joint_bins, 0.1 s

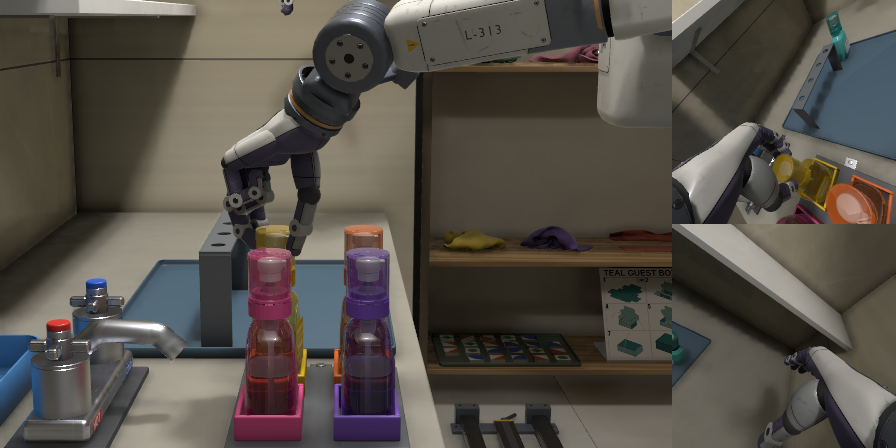R joints 83 51 -50 106 -114 100 -137, 565 -260 394, 0 0 -100, 100 0 0, 96, tips 15 -12 123, 21 106 124, 4 106 125, -13 107 122, -28 104 102. L joints 104 93 -115 100 104 -44 -29, 476 479 161, 3 0 -100, -89 46 -3, 30, tips 14 -23 123, 24 -67 124, 6 -68 123, -10 -43 56, -22 -42 51. Torso joints 719. Base. Camera 244 1483 377, 16 -97 -19, -99 -17 0

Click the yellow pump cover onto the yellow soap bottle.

128 128 128 128 128 128 128 255 128 128 128 128 128 128 128 128 128 128 128 128 128 128 128 128 128 128 128 128 128 128 39 128 128 128 128 128 128 128 128 128 128 128 128 128 128 128 128 128 128 128
